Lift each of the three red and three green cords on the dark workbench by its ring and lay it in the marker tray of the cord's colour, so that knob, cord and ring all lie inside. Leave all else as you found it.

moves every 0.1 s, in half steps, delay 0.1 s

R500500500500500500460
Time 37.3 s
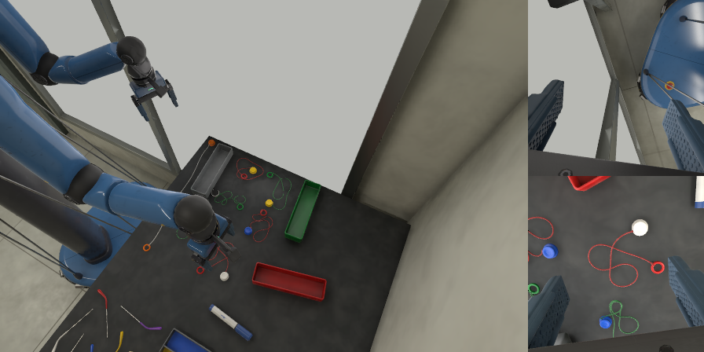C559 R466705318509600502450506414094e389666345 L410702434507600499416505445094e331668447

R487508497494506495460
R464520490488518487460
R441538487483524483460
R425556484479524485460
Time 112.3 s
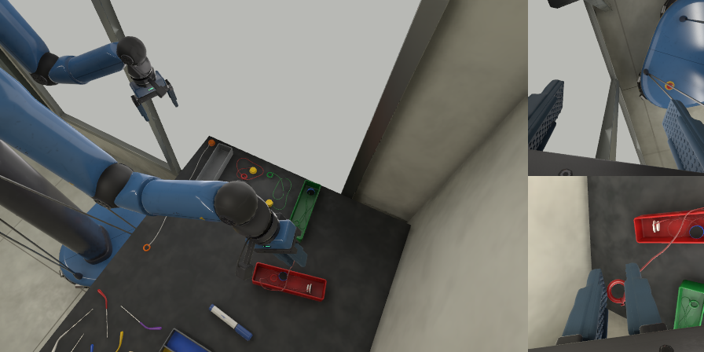C559 R514675301552584482418555520021e414655337 L410702434507600498416505445094e331668447

R495472503
R489440507500498500500
R484414507
R481398510500498500500
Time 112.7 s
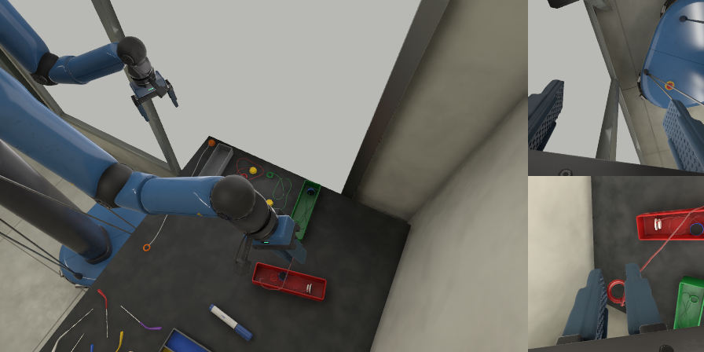C559 R513669302552584482418555519021e414654337 L410702434507600499416505445094e331668447

R484392510498496499500
R489398509498496496500
R495406506498498496500
R499418502498498496500
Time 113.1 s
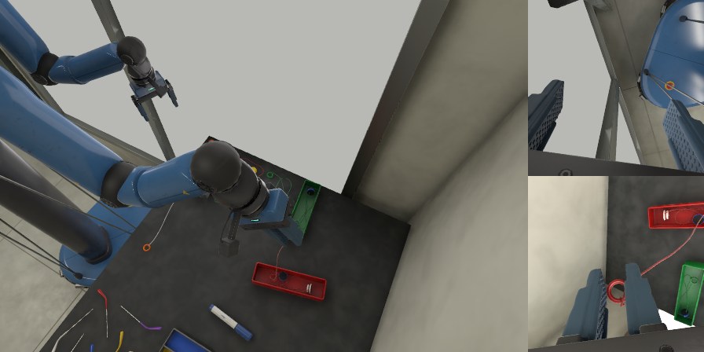C559 R509646304554582482419557517021e420650335 L410702434507600498416505445094e331668447

R505428497498498496500
R512436495497500495500
R516444493497500495500
R518450491498500496500
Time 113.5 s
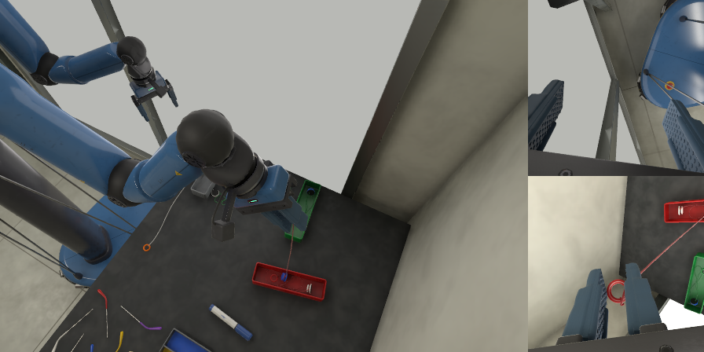C559 R511630304557580481421560515021e428643333 L410702434507600498416505445094e331668447

R518458491498500496500
R521470491
R521480491500500500500
R521490491500500503500
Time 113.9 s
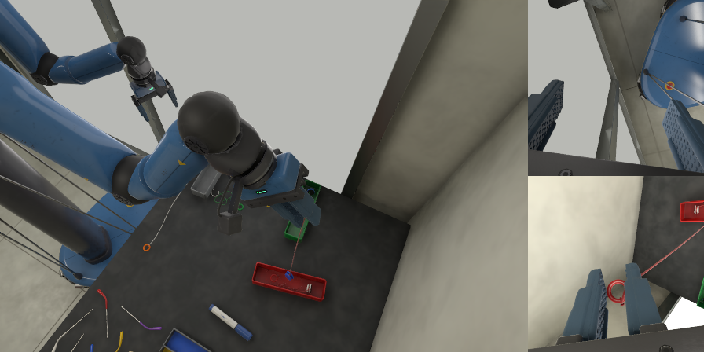C559 R515621302559578480423562514021e433637331 L410702434507600498416505445094e331668447

R521502491500500503500
R521510491502500504500
R521518491502500504500
R518522491502500504500
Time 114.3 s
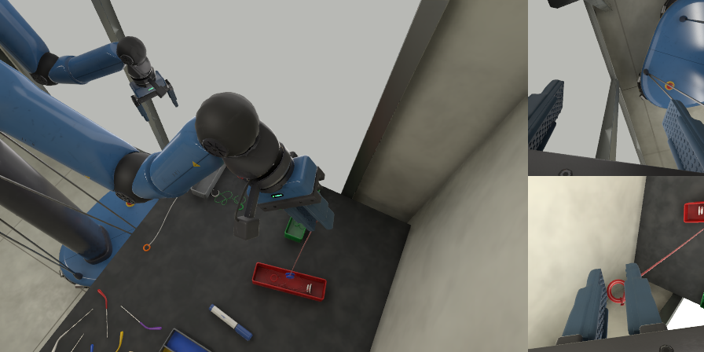C559 R520621300557580481421559514021e436633329 L410702434507600498416505445094e331668447

R516522493500502503500
R512520495500502503500
R507512498
hold
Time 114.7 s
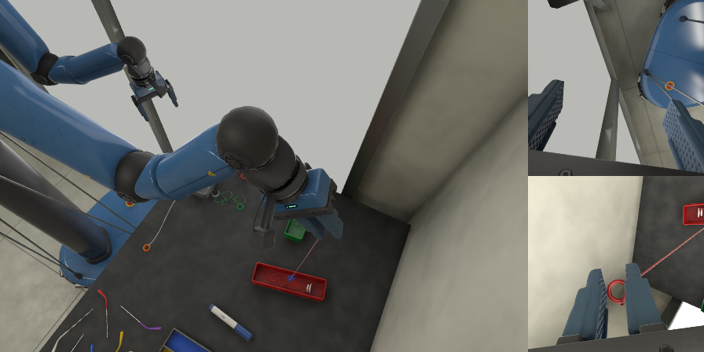C559 R523626298554582481419557516021e436632329 L410702434507600498416505445094e331668447

hold
hold
hold
hold
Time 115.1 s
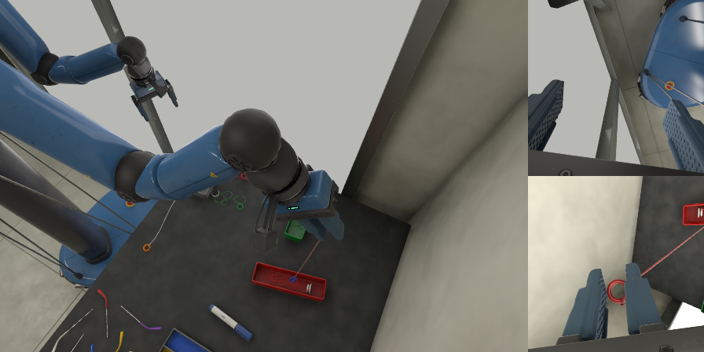C559 R524626298554582481419557516021e436632329 L410702434507600498416505445094e331668447

hold
hold
hold
hold
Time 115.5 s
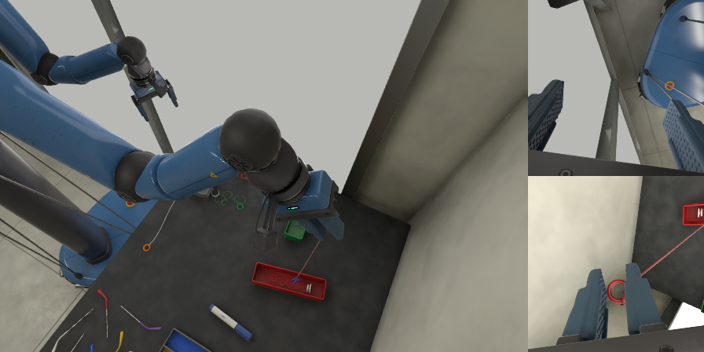C559 R524626298554582481419557516021e436632329 L410702434507600498416505445094e331668447

hold
hold
hold
hold
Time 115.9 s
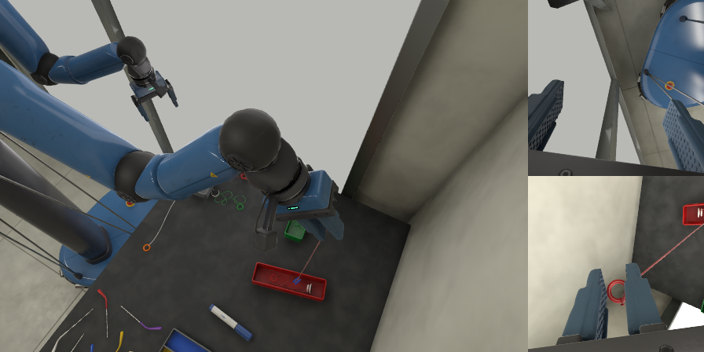C559 R524626298554582481419557516021e436632329 L410702434507600498416505445094e331668447

hold
hold
hold
hold
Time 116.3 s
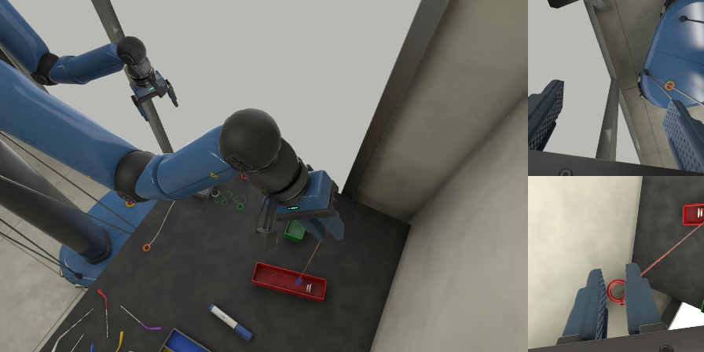C559 R524626298554582481419557516021e436632329 L410702434507600498416505445094e331668447

hold
hold
hold
hold
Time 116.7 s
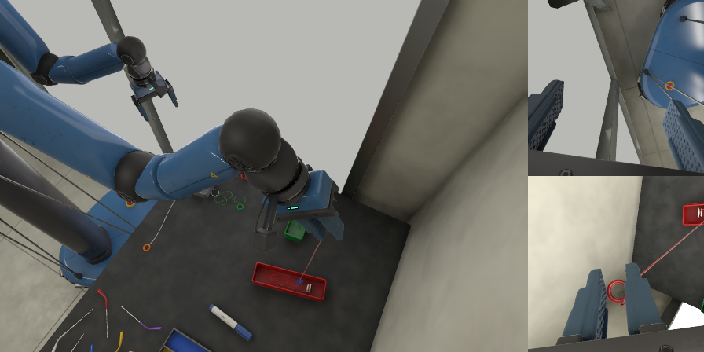C559 R524626298554582481419557516021e436632329 L410702434507600498416505445094e331668447

hold
hold
hold
hold
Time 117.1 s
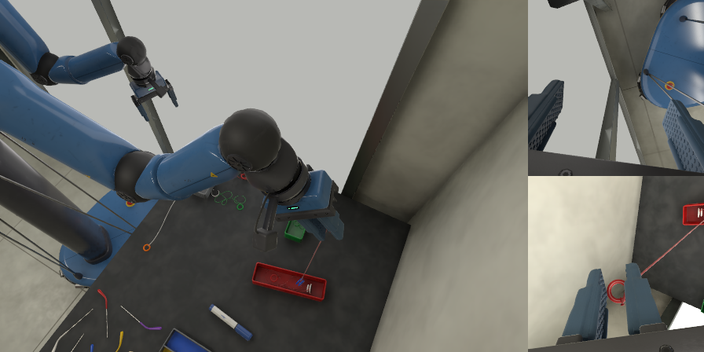C559 R524626298554582481419557516021e436632329 L410702434507600498416505445094e331668447

hold
hold
hold
hold
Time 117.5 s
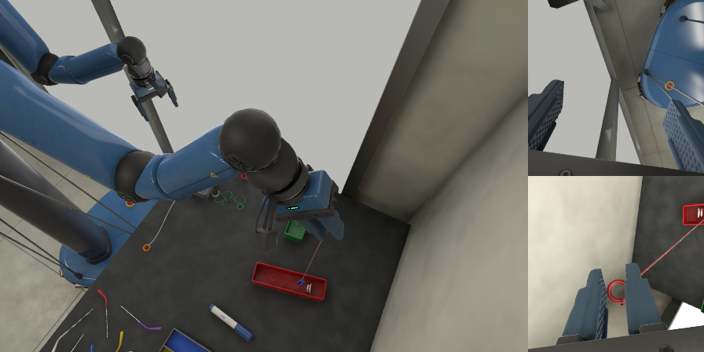C559 R524626298554582481419557516021e436632329 L410702434507600498416505445094e331668447

hold
hold
hold
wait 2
R487520503499498502500
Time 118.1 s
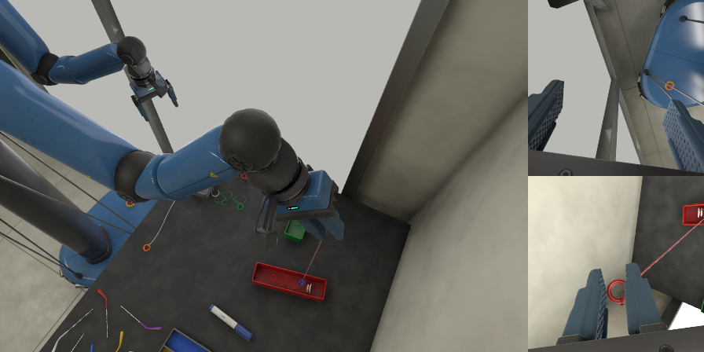C559 R524626298554582481419557516021e436632329 L410702434507600498416505445094e331668447

R472540508500498503500
R453540510500500503500
R437528510497500503500
R430524509
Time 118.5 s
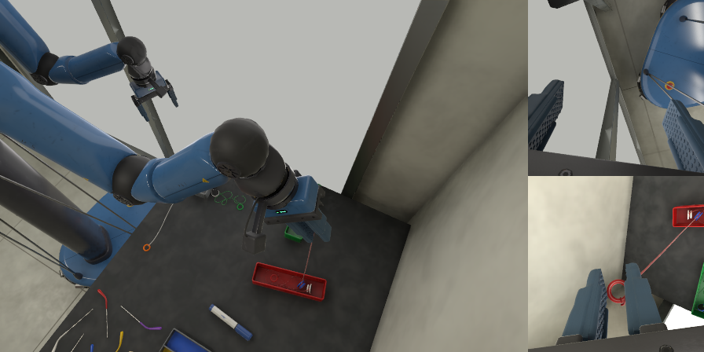C559 R518633300553583481418556515021e431638331 L411702434507600498416505445094e331668447

R430528509499500502500
R442540506499502504500
R456554505501502508500
R471568507503500513500
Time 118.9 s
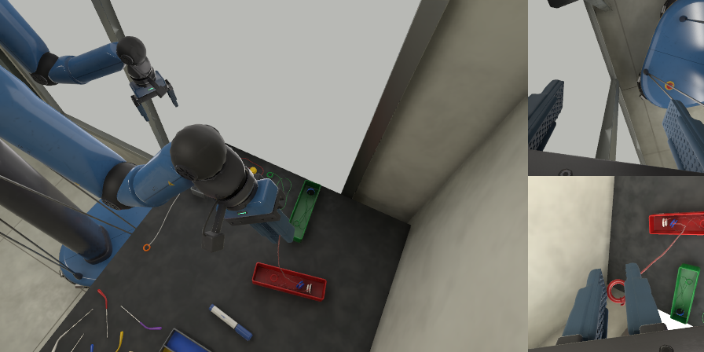C559 R503640302552583480418555514021e421648333 L410702434507600498416505445094e331668447

R486576507504498514500
R512586513504496511500
R534592516504496508500
R549596507
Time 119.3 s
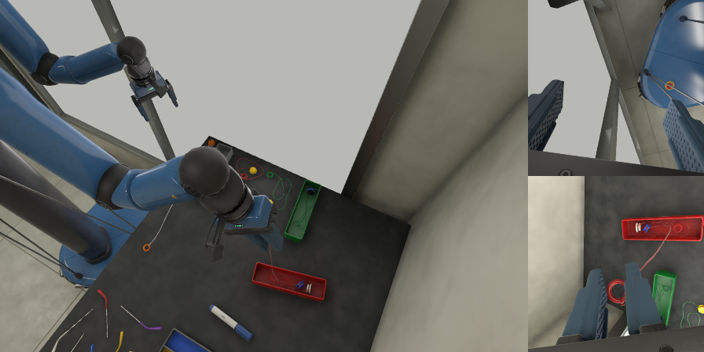C559 R501657303544588483413547514021e416653336 L410702434507600498416505445094e331668447

R562598492501500498500
R563598472500502494500
R560594456496506492500
R562588458496506486500
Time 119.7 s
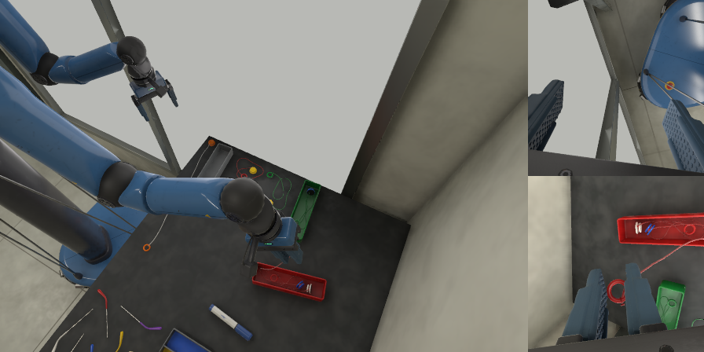C559 R513679302543589484412545515021e417653336 L410702434507600498416505445094e331668447

R561580471496504483500
R542576491496502486500
R518572510499500492500
R488572524503500500500
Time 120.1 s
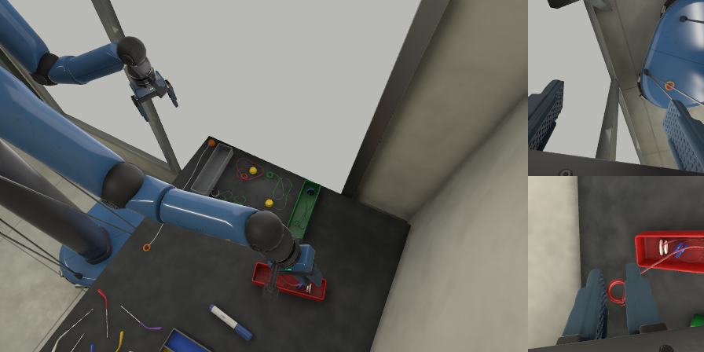C559 R525698296550584480417553516021e421649335 L410702434507600499416505445094e331668447

R460570532506500508500
R433564533508502515500
R415558530509504521500
R412560520509504521500
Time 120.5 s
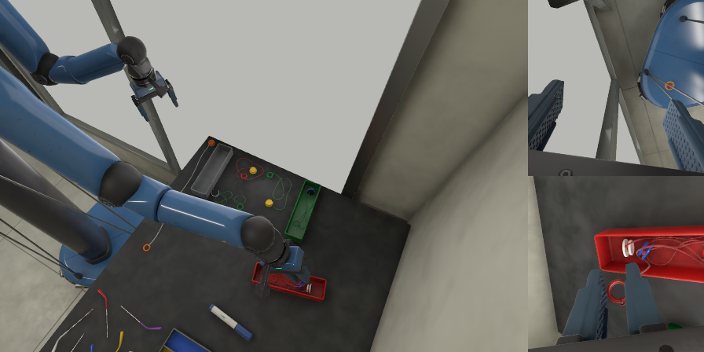C559 R517714302545588483414548519021e415654337 L410702434507600498416505445094e331668447

R422562512507504519500
R452560507505502512500
R483552501
R498530499
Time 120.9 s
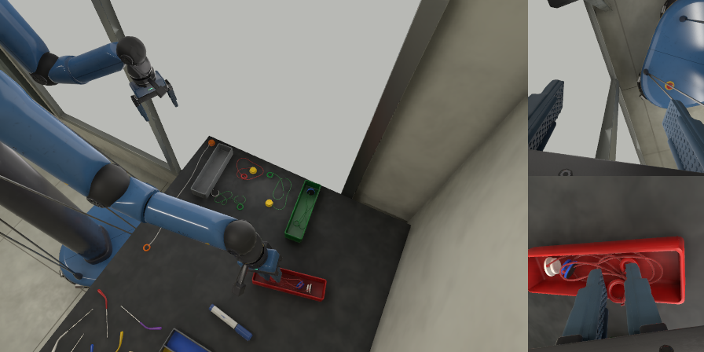C559 R501727306533593487409536523021e408658339 L410702434507600498416505445094e331668447

hold
hold
hold
hold
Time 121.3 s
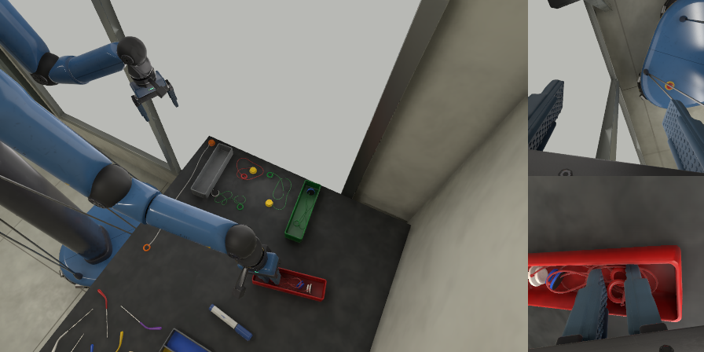C559 R501731305533594488409535523021e408658339 L411702434507600498416505445094e331668447

hold
hold
hold
hold
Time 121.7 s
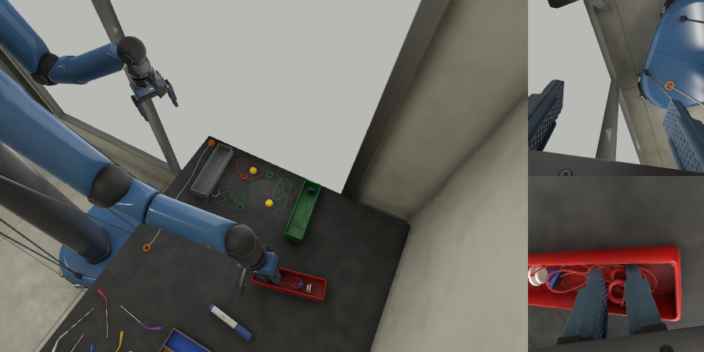C559 R501731305533594488409535523021e408658339 L410702434507600498416505445094e331668447

hold
hold
hold
R500500500500500500513
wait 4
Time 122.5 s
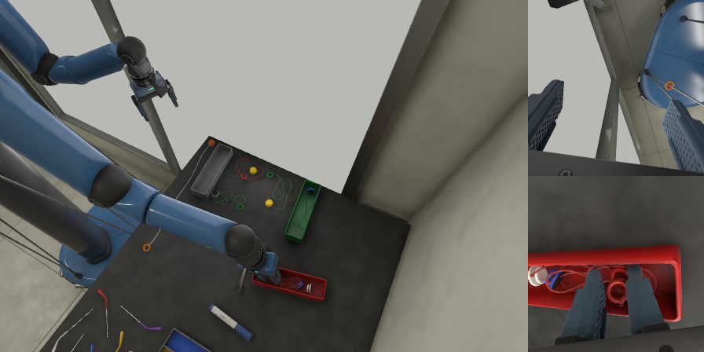C559 R501731305533594488409535523030e408658339 L410702434507600498416505445094e331668447

hold
R500488500
R500462500
R496440507497498500500
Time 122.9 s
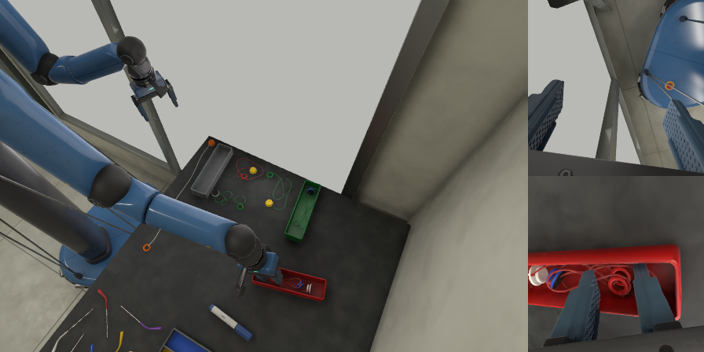C559 R501730305533594488409535523034e408658339 L410702434507600498416505445094e331668447

R488436527492490501500
R476446548486482501500
R465460573485474503500
R458474587482468506500
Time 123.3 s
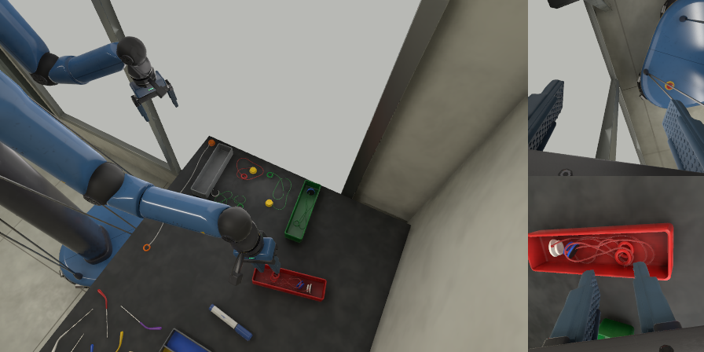C559 R499717311534593484408536514034e402662343 L410702434507600499416505445094e331668447

R456488593478466508500
R454496595478464508500
R456502596478462510500
R457508595475460511500
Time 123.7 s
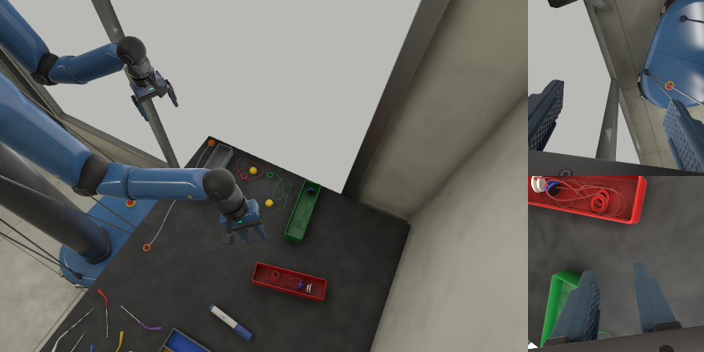C559 R489713331534591479406532485034e390666352 L410702434507600499416505445094e331668447

R456514593475458511500
R457518592474458512500
R458524590474458512500
R463528581477462512500
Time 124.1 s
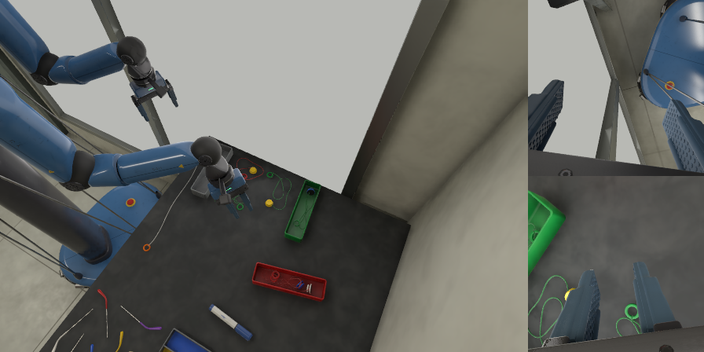C559 R479716352534589471414517451034e380668356 L410702434507600499416505445094e331668447

R471528562478468510500
R483522538482476509500
R493512518
hold
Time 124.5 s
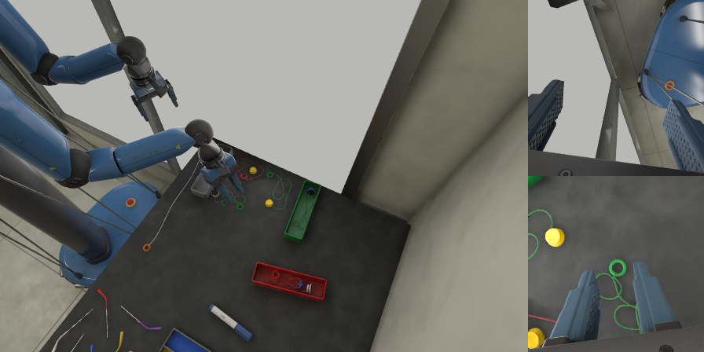C559 R473721366535587465428501430034e378668358 L410702434507600498416505445094e331668447

R500498500500500500500
hold
hold
R512518486500504500500
R523536475500510500500
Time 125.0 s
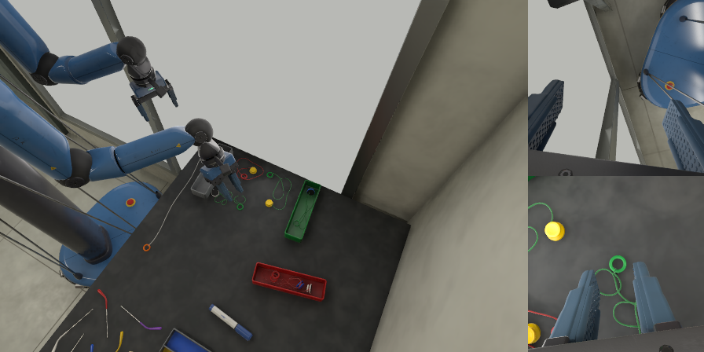C559 R473722366535587464429500429034e378668358 L410702434507600498416505445094e331668447

R523546475500512500500
R520548480501510498500
R510538488501506498500
R503524497
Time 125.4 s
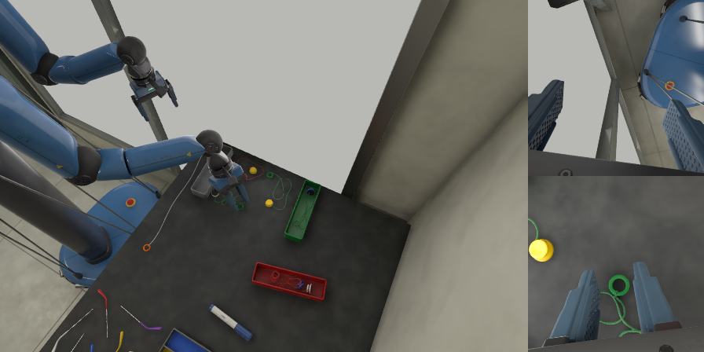C559 R478732361533587462424500435034e383668359 L410702434507600498416505445094e331668447

R497512500500500500500
hold
hold
R500500500500500500479
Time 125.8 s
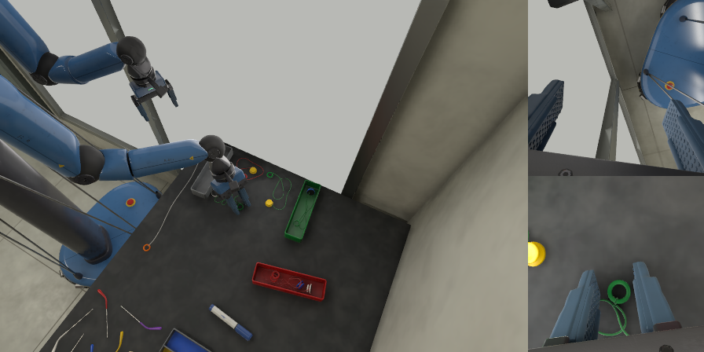C559 R478735361532587462423500436034e385667359 L410702434507600498416505445094e331668447

hold
hold
hold
hold
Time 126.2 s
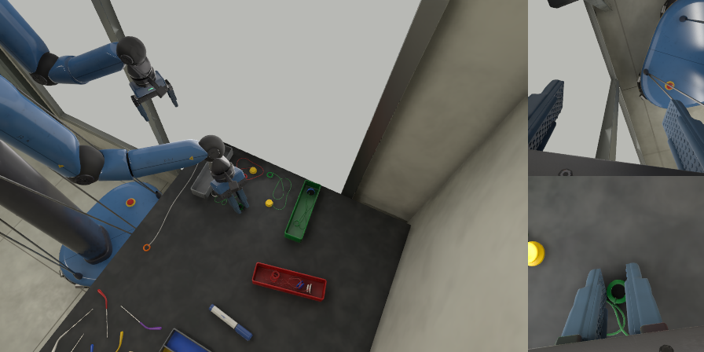C559 R478735361532587462423500436021e384667359 L410702434507600498416505445094e331668447

hold
hold
hold
R500480500501496498500
R497456500504494495500
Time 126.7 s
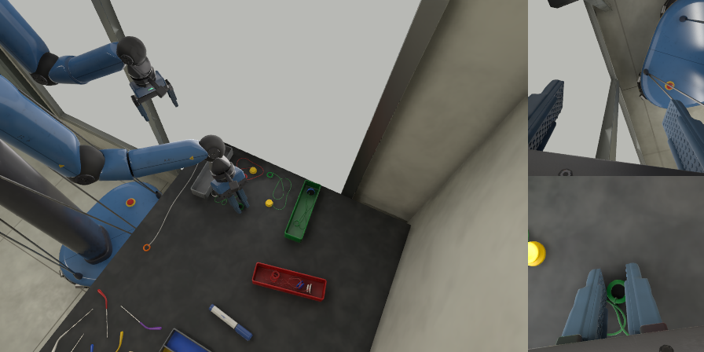C559 R478735361532587462423500436021e384667359 L410702434507600498416505445094e331668447

R492432504504490495500
R486414507501488496500
R481404510500486494500
R476400513497484495500
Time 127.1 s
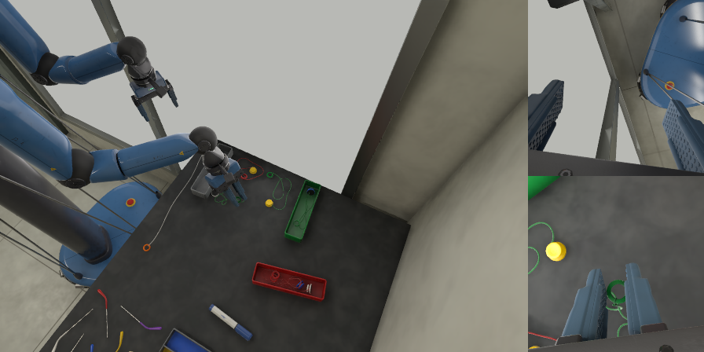C559 R476721362538586466428504430021e378668357 L410702434507600498416505445094e331668447

R474398515494484495500
R473396517492484494500
R470398517490484494500
R470398517487484494500
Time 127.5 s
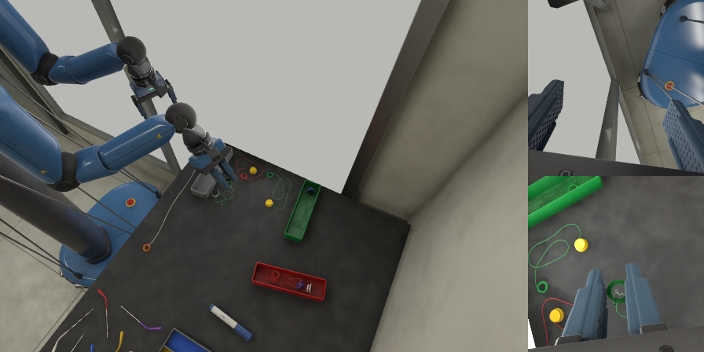C559 R471698365546583469438505422021e371669355 L410702434507600498416505445094e331668447

R473396517485486490500
R474394515483488489500
R476394513480492486500
R476392513480496483500
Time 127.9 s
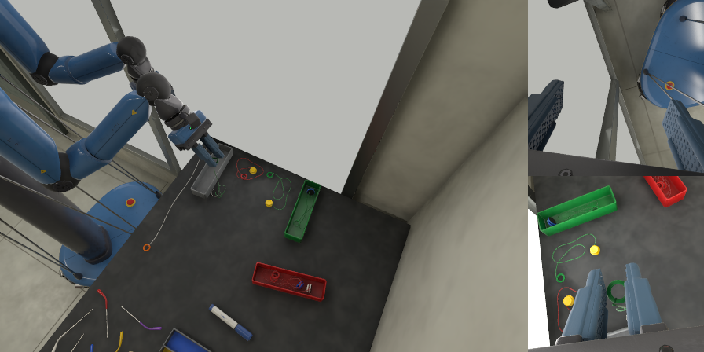C559 R464675369556576466447501415021e370669355 L410702434507600498416505445094e331668447

R478390513480500480500
R481390510480502478500
R484388507481506476500
R488392505482508477500
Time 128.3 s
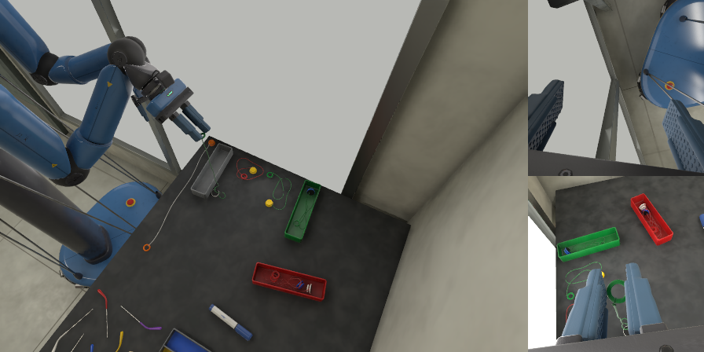C559 R459651371566561457448495415021e374669359 L410702434507600499416505445094e331668447

R493408505484508481500
R502426501489508485500
R532436496499504492500
R566442493509500495500
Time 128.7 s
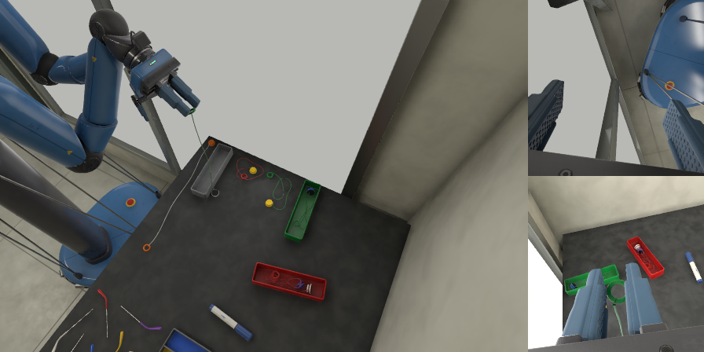C559 R457630372571546447443494418021e382667368 L410702434507600498416505445094e331668447

R589444491514498496500
R600446490515492497500
R606450489516488500500
R607454491513486503500
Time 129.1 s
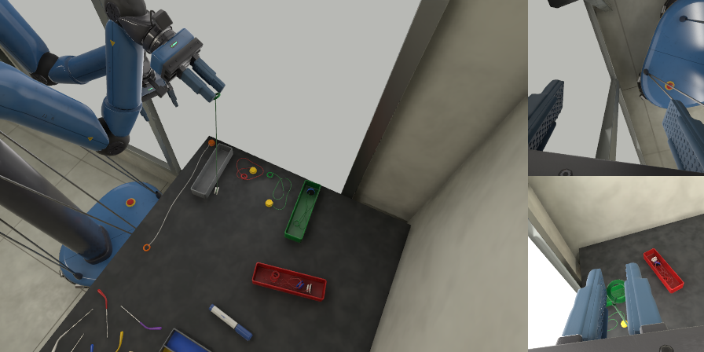C559 R475618370573549453444503417021e401659377 L410702434507600498416505445094e331668447

R609460492509484505500
R609468492506482508500
R610482493504480511500
R610494493503480513500
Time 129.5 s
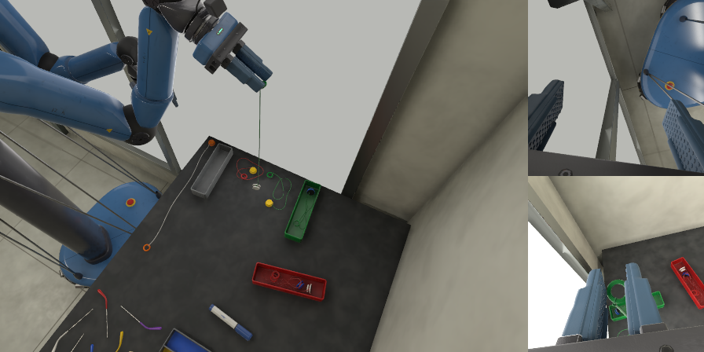C559 R500609368575556465453507412021e422648375 L410702434507600498416505445094e331668447

R607506494502482510500
R603516495502484510500
R593518495502486507500
R576514496502488501500
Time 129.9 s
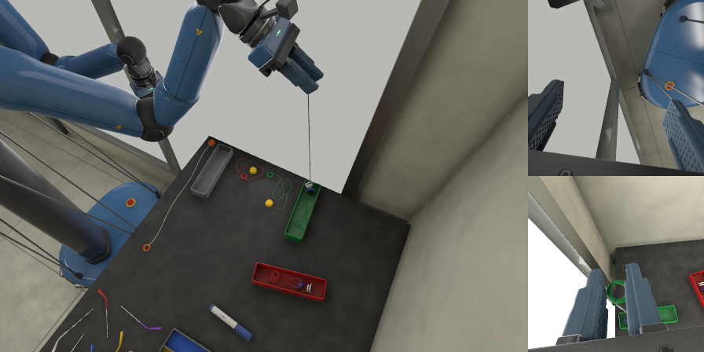C559 R524610366573563475465504407021e434637370 L410702434507600498416505445094e331668447

R543508499
R512504502
hold
R499500502
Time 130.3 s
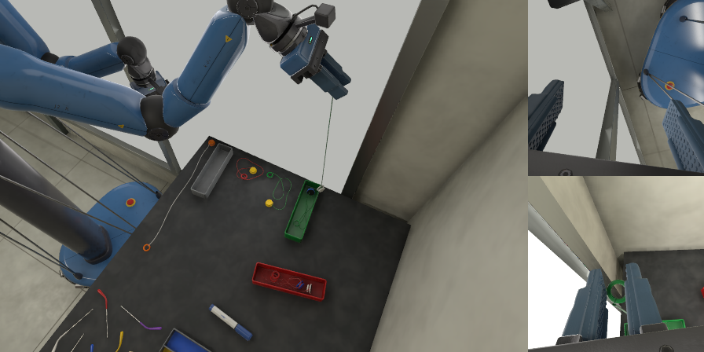C559 R534612365574564479469505405021e438634367 L411702434507600499416505445094e331668447

hold
R500500500502500501500
hold
hold
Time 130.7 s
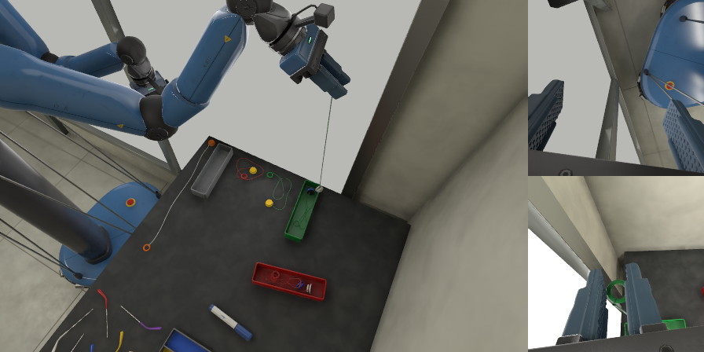C559 R534612366574564480469505405021e438634367 L410702434507600498416505445094e331668447

R500500500
hold
hold
hold
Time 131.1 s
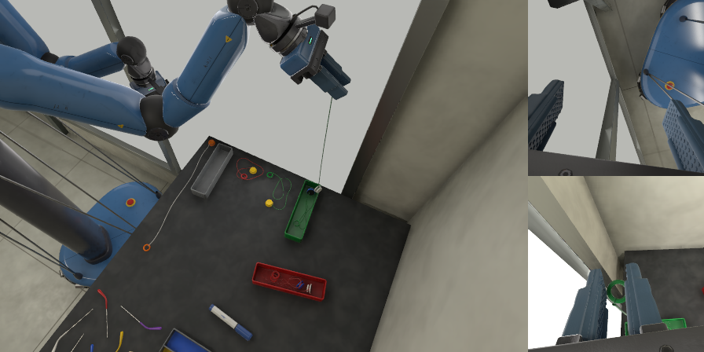C559 R534612365574564480469505405021e438634367 L410702434507600498416505445094e331668447

hold
hold
hold
hold
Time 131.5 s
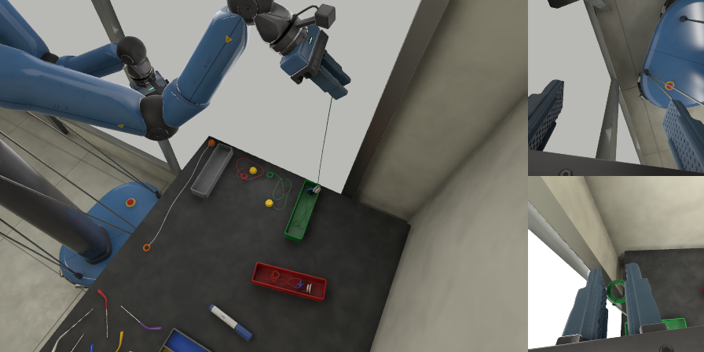C559 R534612365574564480469505405021e438634367 L410702434507600498416505445094e331668447

hold
hold
hold
hold
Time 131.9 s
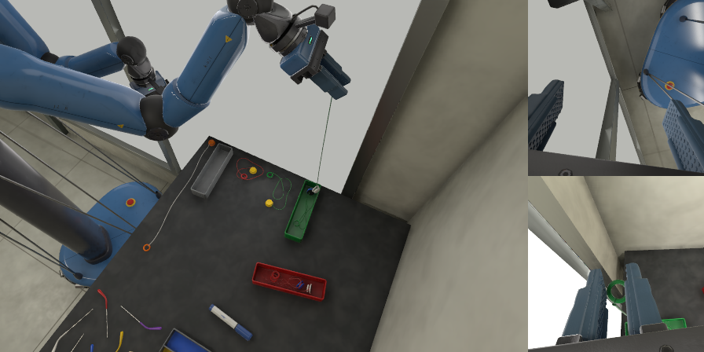C559 R534612366574564480469505405021e438634367 L410702434507600498416505445094e331668447

hold
hold
hold
hold
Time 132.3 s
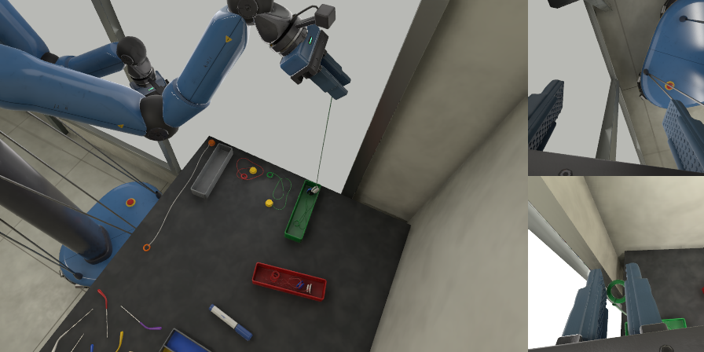C559 R534612365574564480469505405021e438634367 L410702434507600498416505445094e331668447

hold
hold
hold
hold
